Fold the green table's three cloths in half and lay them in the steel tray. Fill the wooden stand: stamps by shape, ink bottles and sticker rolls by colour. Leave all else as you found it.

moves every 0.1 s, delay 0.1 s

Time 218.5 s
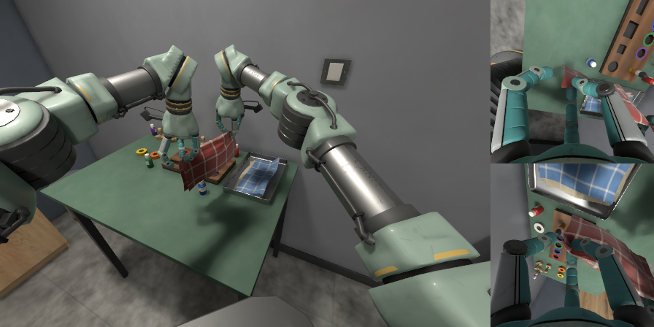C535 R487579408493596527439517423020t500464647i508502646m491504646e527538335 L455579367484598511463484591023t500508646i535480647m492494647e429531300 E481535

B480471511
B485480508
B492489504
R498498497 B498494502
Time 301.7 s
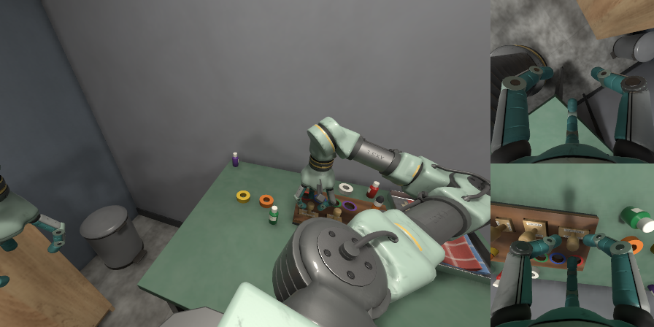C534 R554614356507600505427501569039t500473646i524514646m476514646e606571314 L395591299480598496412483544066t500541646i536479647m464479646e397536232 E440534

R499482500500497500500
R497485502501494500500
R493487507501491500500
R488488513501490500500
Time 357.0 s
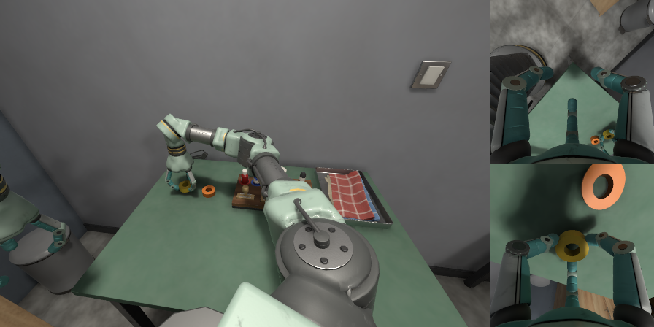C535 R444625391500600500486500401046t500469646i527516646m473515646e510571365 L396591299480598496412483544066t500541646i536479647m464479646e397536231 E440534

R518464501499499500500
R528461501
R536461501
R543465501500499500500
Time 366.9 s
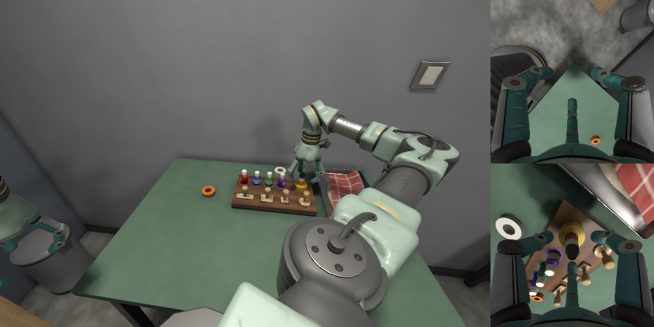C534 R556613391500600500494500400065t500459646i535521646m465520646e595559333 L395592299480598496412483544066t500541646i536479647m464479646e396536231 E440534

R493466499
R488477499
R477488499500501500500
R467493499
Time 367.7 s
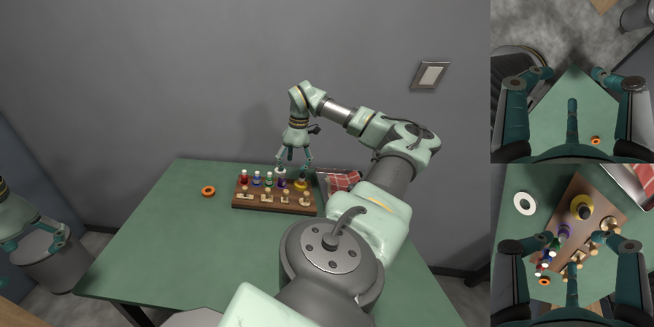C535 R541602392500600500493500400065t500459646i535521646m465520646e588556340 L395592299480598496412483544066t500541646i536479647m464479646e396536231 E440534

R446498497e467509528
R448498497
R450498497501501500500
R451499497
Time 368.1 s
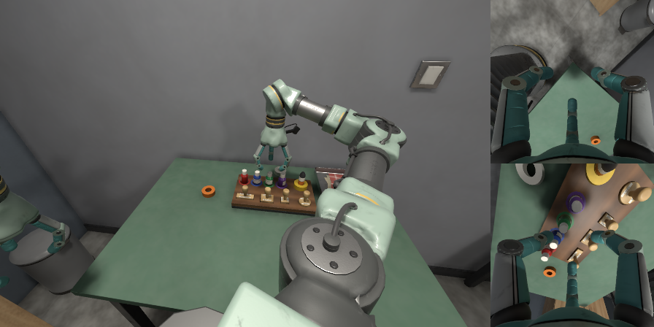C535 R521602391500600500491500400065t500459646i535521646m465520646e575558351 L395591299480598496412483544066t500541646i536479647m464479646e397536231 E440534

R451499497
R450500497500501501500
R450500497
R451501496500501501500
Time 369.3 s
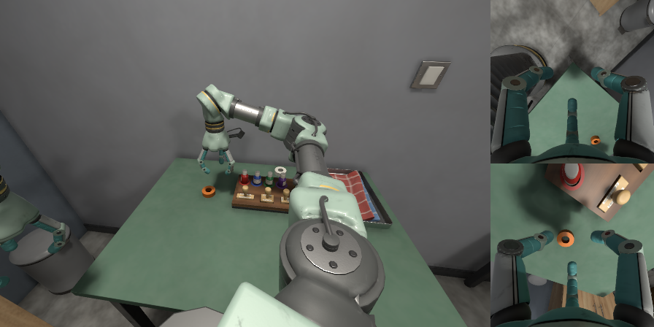C535 R475606390501600500488500401065t500459646i535521646m465520646e538562366 L396591299480598496412483544066t500541646i536479647m464479646e397536231 E440534

R473532498500501501500
R480537498500501501500
R489537499
R495533498
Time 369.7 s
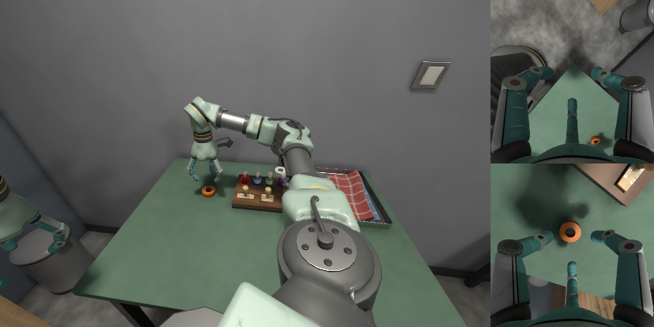C535 R466617390500600500487500401065t500459646i535521646m465520646e532567366 L396591299480598496412483544066t500541646i536479647m464479646e397536231 E440534

R499529498
R500525499
R500521499
R500517499
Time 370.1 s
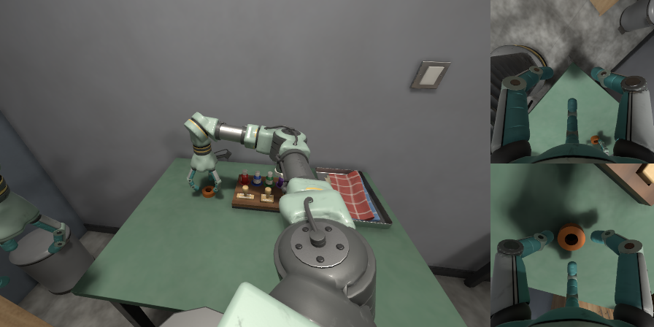C535 R465627390500600500486500401065t500459646i535521646m465520646e532571366 L396591299480598496412483544066t500541646i536479647m464479646e397536231 E440534

R500513498
R500509498
R501505499
hold
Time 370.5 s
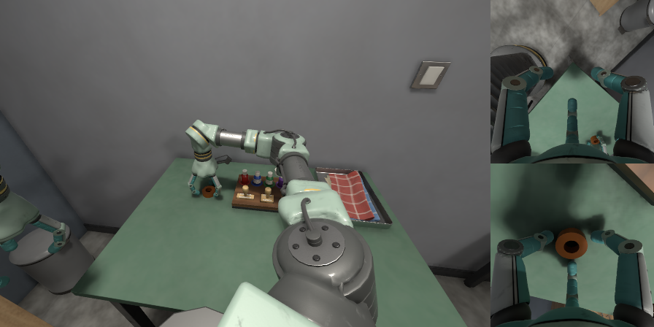C535 R465632389500600500486500401065t500459646i535521646m465520646e532573366 L396591299480598496412483544066t500541646i536479647m464479646e397536231 E440534

hold
hold
Rt500503500i497498500m503498500
R501499499t500511500i491494500m509495500
Rt500503500i496497499m504498499
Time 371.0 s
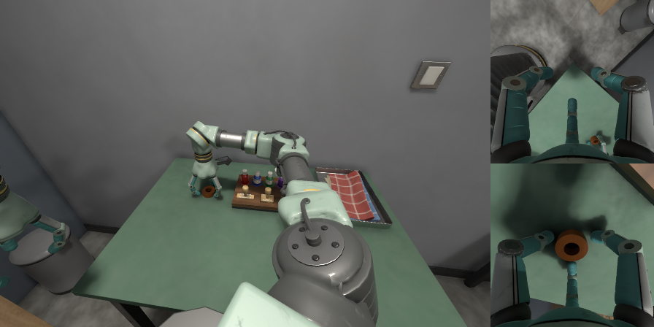C535 R465632390500600500486500401063t500461646i534520646m466520646e532573366 L396591299480598496412483544066t500541646i536479647m464479646e397536231 E440534

Rt500501500i498499500m502499500
Rt500504500i496498500m504498500
Rt500504501i497498501m503498501
Rt500504500i496498500m503498500
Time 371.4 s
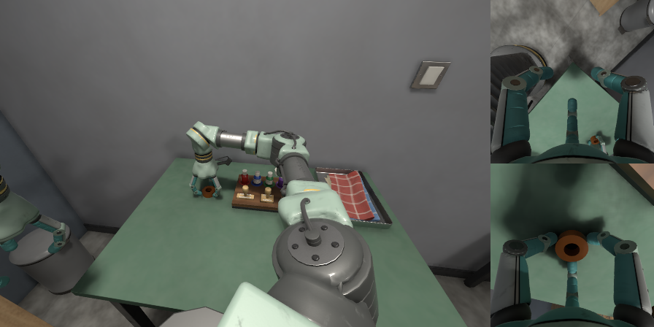C535 R465633390500600500486500401050t500467646i528516646m471517646e532573366 L396591299480598496412483544066t500541646i536479647m464479646e397536231 E440534

hold
Rt500504498i494496498m506497498
Rt500508497i490494496m510494496
Ri490494496m510494496
hold
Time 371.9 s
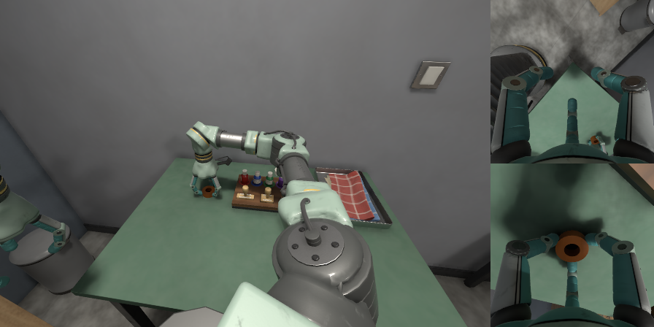C535 R465633390500600500486500401046t500469646i527515646m473515646e532573366 L396591299480598496412483544066t500541646i536479647m464479646e397536231 E440534

Rm509495497
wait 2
R501494499
R501490499
R501483499
R501478499
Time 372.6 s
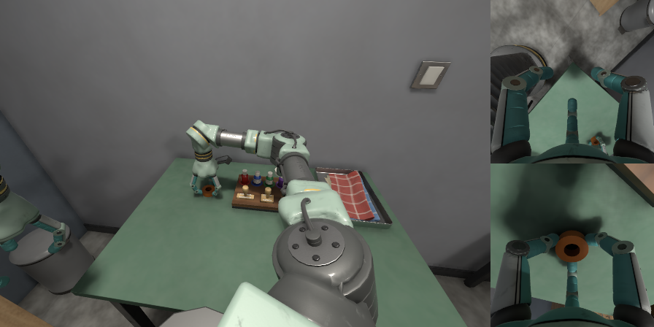C535 R466631390500600500486500401046t500469646i526515646m473515646e532573366 L396591299480598496412483544066t500541646i536479647m464479646e397536231 E440534

R502471500499500500500
R504465500
R509457500
R516452499500499500500
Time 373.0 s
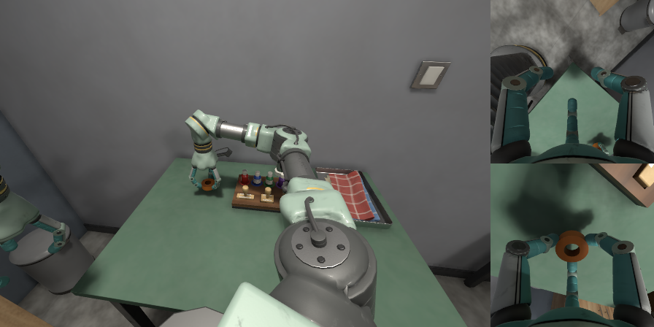C535 R466622390500600499486499401046t500469646i526515646m473515646e533569366 L396591299480598496412483544066t500541646i536479647m464479646e397536231 E440534

R524454499
R530461498500498500500
R536472499
R540481500
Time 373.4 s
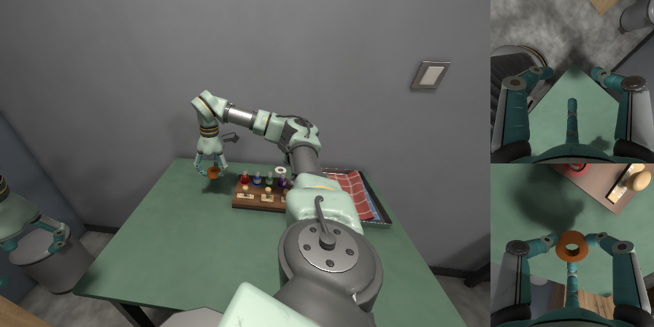C535 R476607390499600499488499401046t500469646i526515646m473515646e541562366 L396591299480598496412483544066t500541646i536479647m464479646e397536231 E440534

R545487502500499500500
R550490502500498499500
R555491503
R557493503
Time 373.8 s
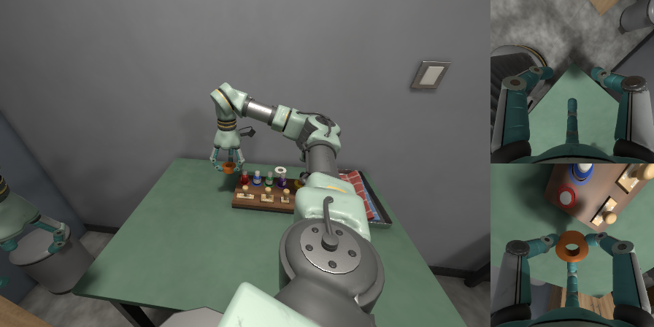C535 R489604391500600499490499401046t500469646i526515646m473515646e550560363 L396591299480598496412483544066t500541646i536479647m464479646e397536231 E440534

R559494503500499500500
R558496502
R557497501500498500500
R556497500
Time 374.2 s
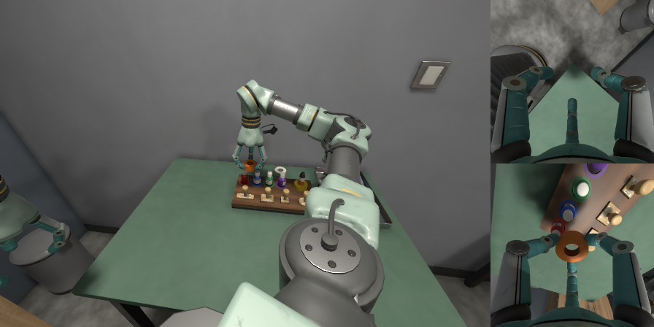C535 R511602392500600499491499400046t500469646i526515646m473515646e569558355 L395591299480598496412483544066t500541646i536479647m464479646e397536231 E440534

R555498499500498500500e535499479
R554498499e533499477
R554499498500499500500
R554499498500498499500
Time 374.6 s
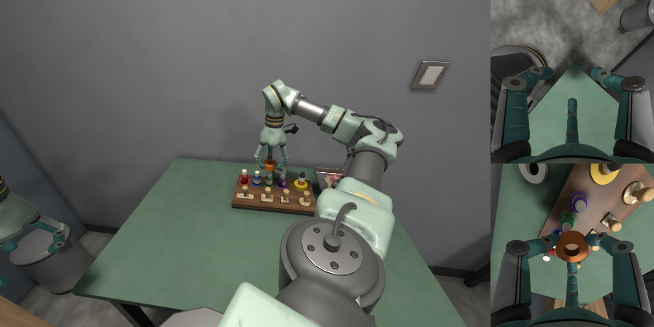C535 R529602393499600499493499400046t500469646i526515646m473515646e581557347 L395591299480598496412483544066t500541646i536479647m464479646e396536231 E440534

R553499497
R551499497
R548499496500499500500
R545500496e519500480
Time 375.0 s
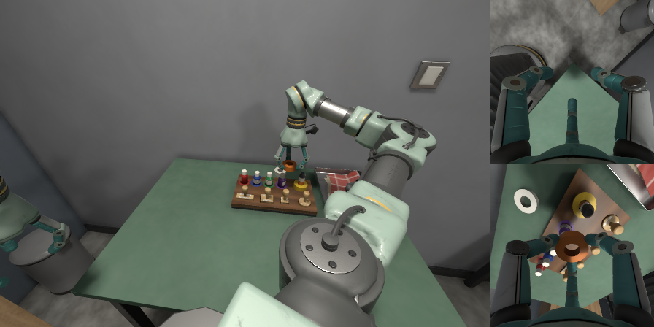C535 R546603392500600499494499400046t500469646i526515646m473515646e590555339 L395591299480598496412483544066t500541646i536479647m464479646e396536231 E440534

R535503496e515502483
R525505497
R513507498
R506508499
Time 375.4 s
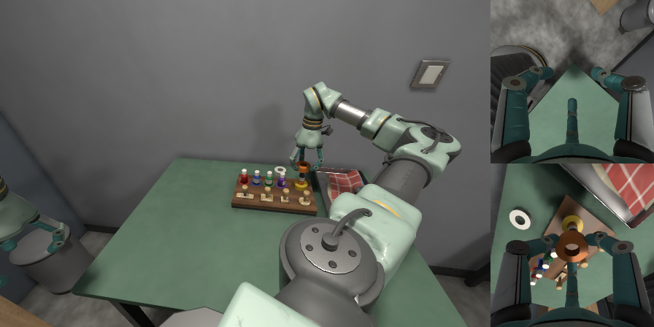C534 R555604391500600499495499400046t500469646i526515646m473515646e594555334 L395591299480598496412483544066t500541646i536479647m464479646e396536231 E440534

hold
hold
hold
hold
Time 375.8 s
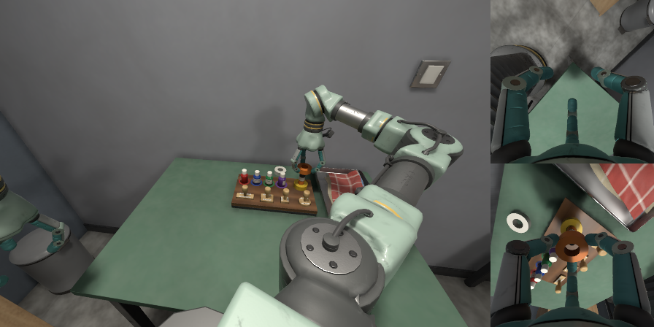C534 R556606391500600499495499400046t500469646i526515646m473515646e595556333 L395591299480598496412483544066t500541646i536479647m464479646e396536231 E440534

R500500498
R500502499
R500504499
R500505499
R500507499
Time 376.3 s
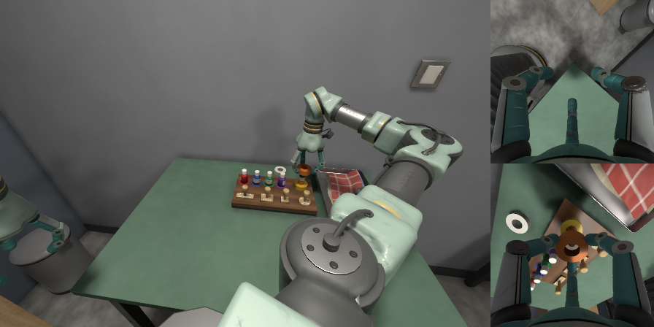C534 R556607391500600499495499400046t500469646i526515646m473515646e595556333 L395591299480598496412483544066t500541646i536479647m464479646e396536231 E440534

R500509498i491493496
R500510498
R501511499
R501510499
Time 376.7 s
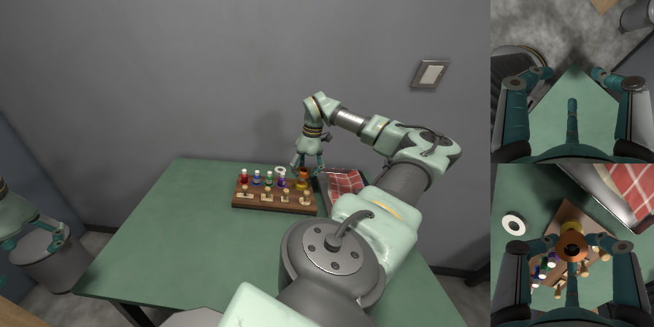C534 R556611391500600499495499400045t500469646i527514646m473515646e595558333 L395591299480598496412483544066t500541646i536479647m464479646e396536231 E440534

R501510499
R500510498
R500511499
R500511499e500508502
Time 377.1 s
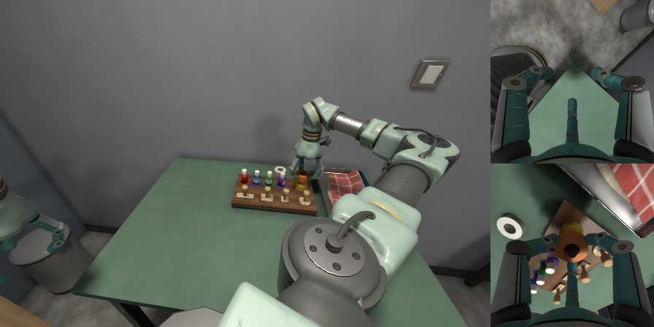C534 R556615391500600499495499400045t500469646i527514646m473515646e595559333 L395591299480598496412483544066t500541646i536479647m464479646e396536231 E440534

R500512499e499509501 Le501500502
R500512499
R500511498
R501507498i491495497
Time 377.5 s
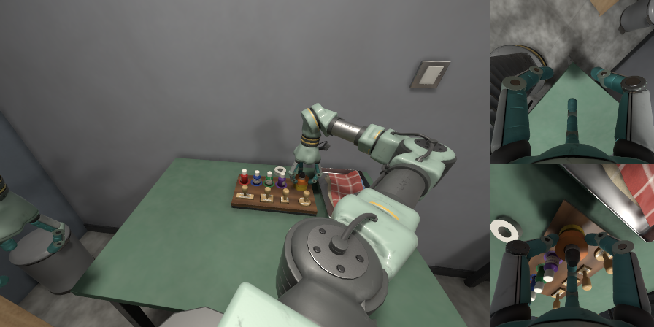C534 R556620391500600499495499400045t500469646i527514646m473515646e595562333 L395591299480598496412483544066t500541646i536479647m464479646e396536231 E440534

hold
hold
R500499499
hold
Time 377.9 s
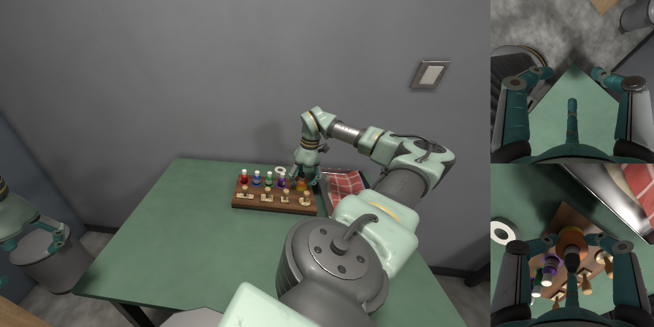C534 R556621391500600499495499400045t500469646i526515646m473515646e595562333 L395591299480598496412483544066t500541646i536479647m464479646e396536231 E440534

hold
Rt500504499i495497499m504497499
Rt500499500i500499500m500499500
Rt500498500i501501500m499501500
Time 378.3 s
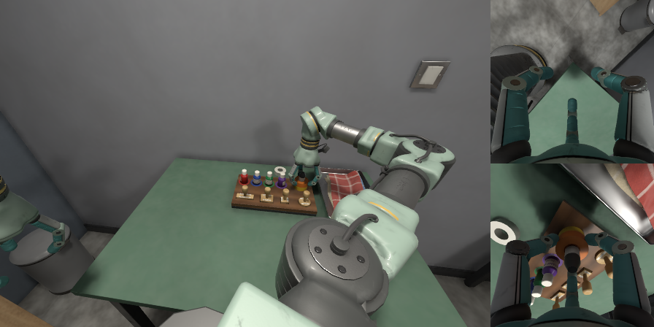C534 R556621391500600499495499400047t500468646i527515646m473515646e595562333 L395591299480598496412483544066t500541646i536479647m464479646e396536231 E440534

Rt500497500i502501500m498501500
Rt500497500i503502500m497502500
Rt500496500i505503500m496503500
Rt500496500m496503500
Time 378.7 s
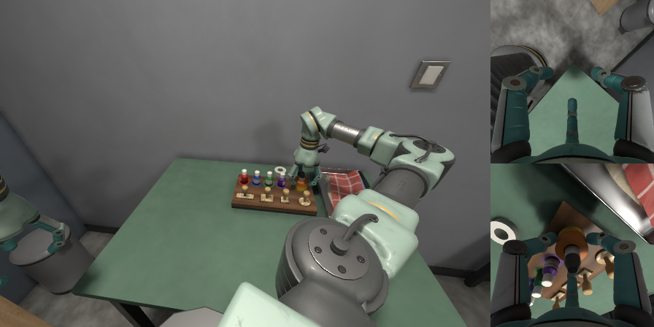C534 R556621391500600499495499400053t500465646i529517646m470517646e595562333 L395591299480598496412483544066t500541646i536479647m464479646e396536231 E440534

Ri503502500
hold
Ri501501500
hold
hold
Rm499500500
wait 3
R501495499
R501491499
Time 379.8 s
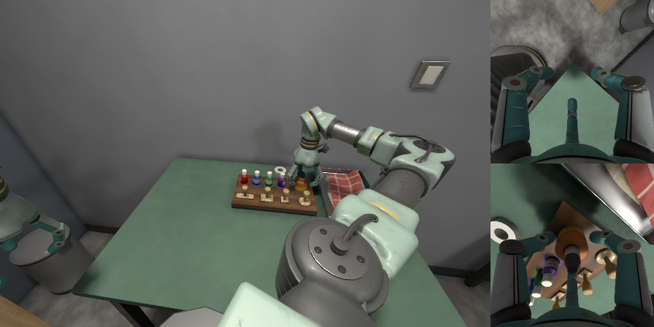C534 R556621391500600499495499400061t500461646i534519646m466519646e595562333 L395591299480598496412483544066t500541646i536479647m464479646e396536231 E440534

R501485499
R500480498
R500473498500501500500
R500468498500503500500
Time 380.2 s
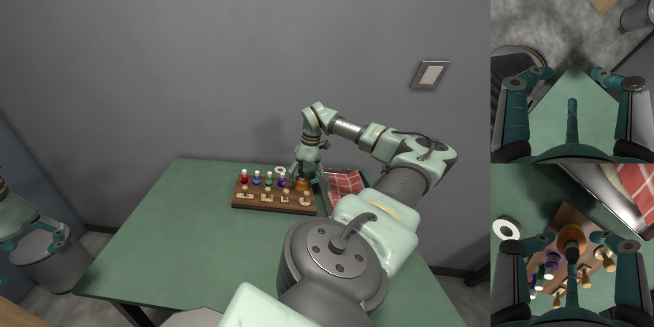C535 R556617391500600499495499400061t500461646i534519646m466519646e595561333 L395591299480598496412483544066t500541646i536479647m464479646e396536231 E440534

R500463500501508500500e497489503
R500463502501514500500e496491504
R499471504501519500500e494496507
R497482508500522500500
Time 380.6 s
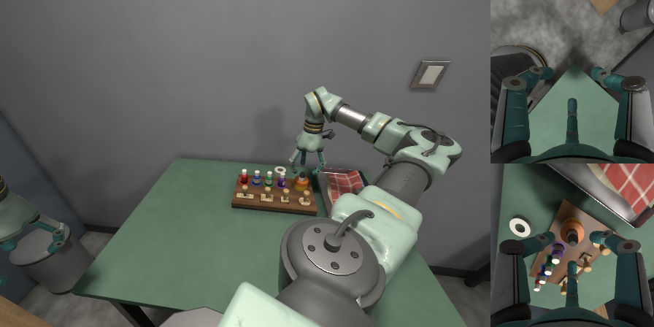C534 R556604392500600500481500402061t500461646i534519646m466519646e594556334 L395591299480598496412483544066t500541646i536479647m464479646e396536231 E440534

R493491512500522500500
R491496516500522500500
R489497519500523500500
R487497521500523500500
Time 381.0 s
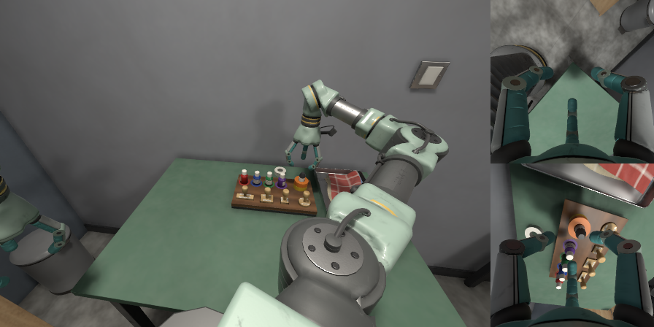C535 R553603397500600500456500410061t500461646i534519646m466519646e590557338 L395592299480598496412483544066t500541646i536479647m464479646e396536231 E440534

R486497522501523500500
R486498523501522500500
R487499524500522500500
R487500525500522500500
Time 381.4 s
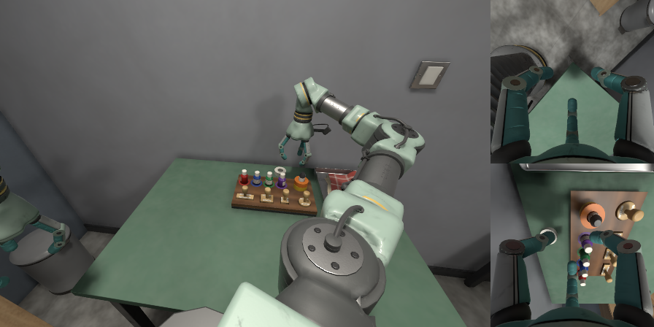C535 R549602404500600500437500422061t500461646i534519646m466519646e585557343 L395592299480598496412483544066t500541646i536479647m464479646e396536231 E440534

R487503527500523500500
R486506528501523500500
R487509528501522500500
R489513526501522500500
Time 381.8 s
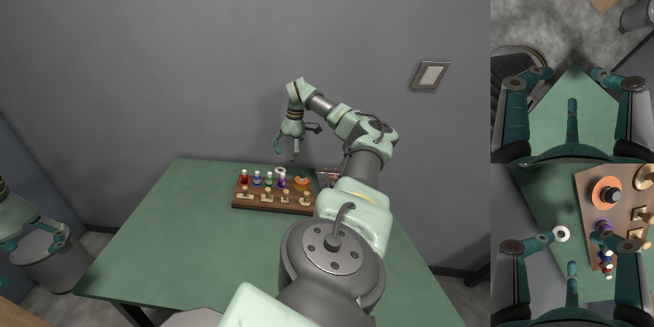C535 R544605415500600500417499444061t500461646i534519646m466519646e574558352 L395591299480598496412483544066t500541646i536479647m464479646e396536231 E440534

R492519521500518500500
R494526516500514500500
R496535510500509500500
R498541506501506500500
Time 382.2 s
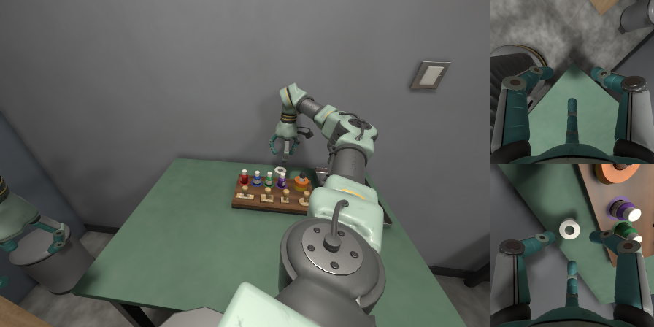C535 R542612421500600499409499459061t500461646i534519646m466519646e568559355 L395591299480598496412483544066t500541646i536479647m464479646e397536231 E440534

R500541503
R500537500
R500530499
R500524498
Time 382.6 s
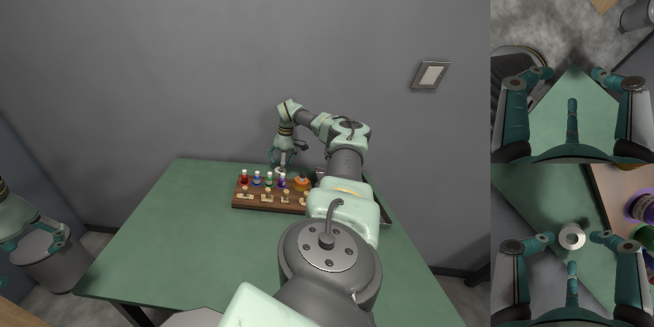C535 R542627423500600500407500463061t500461646i534519646m466519646e566561356 L395591299480598496412483544066t500541646i536479647m464479646e396536231 E440534

R501518498
R501512499
R501506499
R500502499
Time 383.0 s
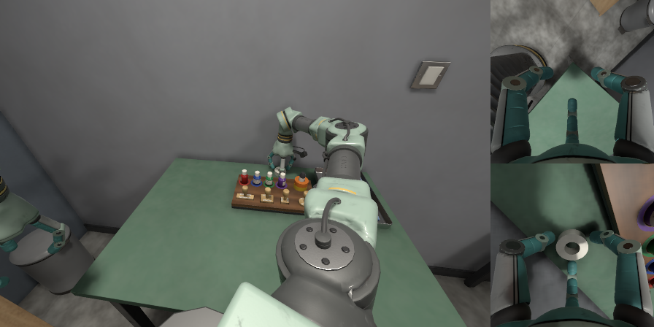C535 R542632423500600500407500463061t500461646i534519646m466519646e566561357 L395591299480598496412483544066t500541646i536479647m464479646e396536231 E440534

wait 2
R500498498
hold
Rt500504500i496498500m504498500
R500498498
Ri496498500
